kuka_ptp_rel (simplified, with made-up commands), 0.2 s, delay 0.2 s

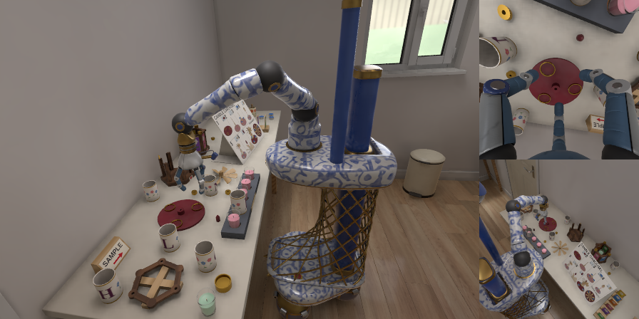R joints -70 53 -52 88 47 63 -70, 471 318 956, -2 1 -100, 24 97 1, 73, tips 0 -45 146, 39 22 147, -39 22 147. Torso joints 595. Base. Camera 106 1111 1491, 20 -87 -46, -98 -18 -8

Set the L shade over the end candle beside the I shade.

PTP_REL {A1 0.00, A2 -0.07, A3 -0.01, A4 0.10, A5 0.00, A6 -0.04, A7 -0.07}
GRIP(73.7)
SET_base({forward 8.9, left 33.2, turn_left 0.00})
